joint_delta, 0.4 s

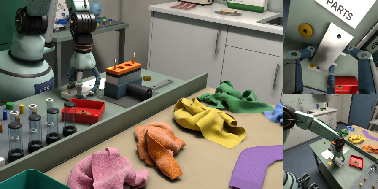R joints 33 22 99 8 49 -27, 404 -268 22, 0 -1 -100, 98 -19 0, 66, tips 0 -45 147, 33 22 146, -33 21 146. Torso joints 148. Base. Camera 1167 -1484 570, -37 86 -36, 91 42 6

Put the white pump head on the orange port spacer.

R495449444489604522485t500517497i488487496m511487496 B500500500
